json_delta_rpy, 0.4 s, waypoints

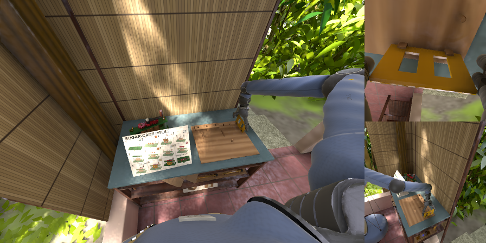R 754 -700 83, -1 -24 -97, 100 3 -2, 152, tips 0 -89 177, 15 87 178, -15 87 178. Base. Head -13 46. Camera 136 -28 872, 68 -15 -72, -22 -98 -1

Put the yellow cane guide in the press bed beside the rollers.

{"arm": {"position": {"x": 0.2, "y": 0.1, "z": 0.5}, "rotation": {"roll": 0.0, "pitch": -0.1, "yaw": 0.0}, "grip": 0.90, "thumb": {"thumb_x": 0.0, "thumb_y": 11.0, "thumb_z": 0.0}, "index": {"index_x": 0.0, "index_y": -6.0, "index_z": 0.0}, "middle": {"middle_x": 0.0, "middle_y": -6.0, "middle_z": 0.0}}, "base": {"forward": -0.1, "left": 0.0, "turn_left": 0.0}, "head": {"pan": 0.1, "tilt": 0.0}}
